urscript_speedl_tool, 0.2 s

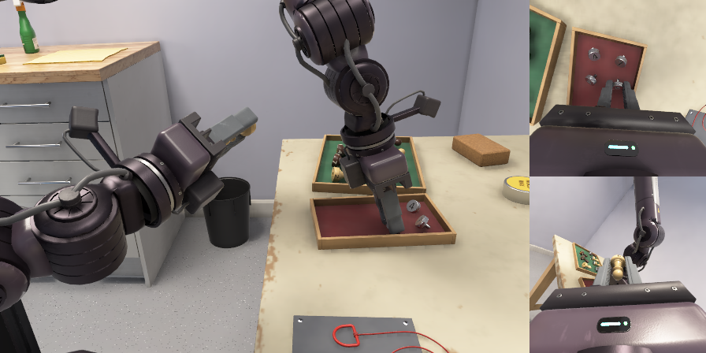R -38 156 465, 61 -15 78, 46 -73 -50, 26. L 167 327 527, 29 96 -1, 11 -4 -99, 19. Camera 350, -2 43 90, 100 5 0

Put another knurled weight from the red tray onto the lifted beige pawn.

speedl(in_tool([-0.002, 0.000, 0.000, 0.00, 0.00, 0.00]), a=5) # right
rq_move(255) # right
speedl(in_tool([0.013, 0.005, -0.056, -0.01, 0.03, 0.04]), a=5) # left
rq_move(255) # left
